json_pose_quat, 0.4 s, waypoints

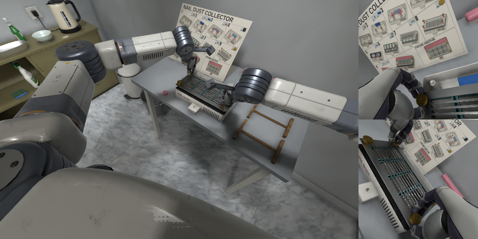R 536 0 93, 1 0 -100, 98 19 1, 19, tips 13 31 123, 25 63 125, 6 67 125, -10 43 56, -22 41 51. L 694 209 92, 1 0 -100, -99 -10 -1, 19, tips 11 -29 123, 23 -64 124, 6 -63 123, -10 -43 56, -22 -42 51. Base. Head 23 54. Camera 117 29 520, 54 23 -81, 39 -92 0
{"right": {"position": [0.536, 0.000, 0.093], "rotation": [0.003, 0.636, 0.772, 0.001], "gripper": 0.019, "thumb": [0.013, 0.031, 0.123], "index": [0.025, 0.063, 0.125], "middle": [0.006, 0.067, 0.125], "ring": [-0.010, 0.043, 0.056], "little": [-0.022, 0.041, 0.051]}, "left": {"position": [0.694, 0.209, 0.092], "rotation": [0.001, -0.743, 0.670, -0.005], "gripper": 0.019, "thumb": [0.011, -0.029, 0.123], "index": [0.023, -0.064, 0.124], "middle": [0.006, -0.063, 0.123], "ring": [-0.010, -0.043, 0.056], "little": [-0.022, -0.042, 0.051]}, "base": [0.000, 0.000, 0.000], "head": [0.398, 0.949]}

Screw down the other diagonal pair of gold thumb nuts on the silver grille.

{"right": {"position": [0.537, -0.002, 0.092], "rotation": [0.000, 0.469, 0.883, 0.002], "gripper": 0.024, "thumb": [0.015, 0.029, 0.123], "index": [0.023, 0.066, 0.125], "middle": [0.007, 0.066, 0.125], "ring": [-0.010, 0.041, 0.066], "little": [-0.021, 0.039, 0.059]}, "left": {"position": [0.694, 0.207, 0.091], "rotation": [0.000, -0.858, 0.513, -0.001], "gripper": 0.024, "thumb": [0.015, -0.025, 0.124], "index": [0.024, -0.060, 0.125], "middle": [0.006, -0.065, 0.125], "ring": [-0.010, -0.041, 0.066], "little": [-0.021, -0.039, 0.059]}, "base": [0.000, 0.000, 0.001]}
